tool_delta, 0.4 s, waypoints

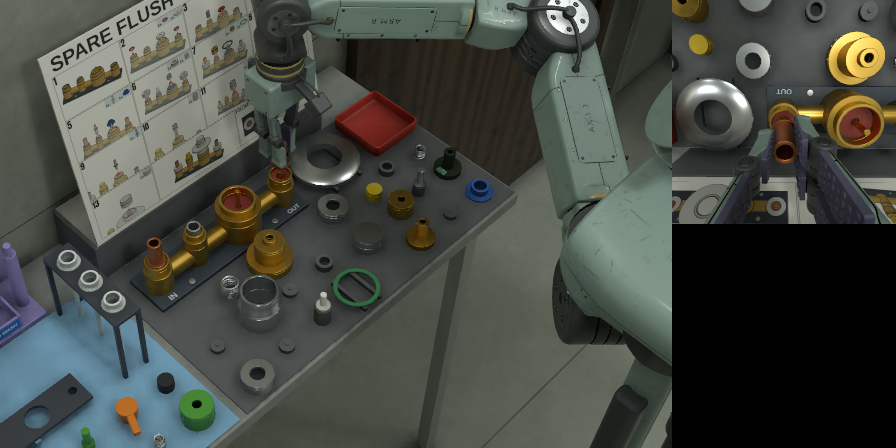R -36 1126 1101, 0 100 0, -70 0 -72, 17. Camera 1246, 3 76 65, 100 -4 0

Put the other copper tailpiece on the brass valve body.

R499498516500500500497
